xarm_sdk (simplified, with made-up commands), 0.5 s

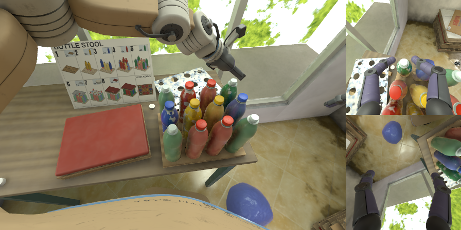R 331 -405 1127, 14 -5 -99, 29 96 0, 126, tips 0 -74 146, 0 74 147. L 511 -150 1078, 40 -65 -65, -85 -52 0, 35, tips 0 26 146, 0 -26 147. Base. Head 7 55. Camera 91 6 1386, 57 8 -82, 13 -99 0
right.set_servo_cartesian([330.8, -404.9, 1127.0, -179.9, 8.7, 162.9])
right.set_gripper_position(850)
right.move_thumb(0.0, -74.4, 146.1)
right.move_index(0.0, 73.7, 146.7)
left.set_servo_cartesian([511.2, -149.7, 1077.9, -179.8, -49.8, -58.9])
left.set_gripper_position(238)
left.move_thumb(0.0, 26.4, 145.9)
left.move_index(0.0, -25.6, 146.7)
base.move(0.0, 0.0, 0.0)
head.move(7.3, 54.7)

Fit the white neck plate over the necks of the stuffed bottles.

right.set_servo_cartesian([331.9, -404.8, 1126.7, -179.9, 8.7, 162.9])
right.move_index(0.0, 73.6, 146.8)
left.set_servo_cartesian([512.3, -149.6, 1077.3, -179.8, -49.8, -58.9])
left.move_thumb(0.0, 26.9, 145.9)
left.move_index(0.0, -26.2, 146.7)
base.move(19.3, -8.0, 10.6)
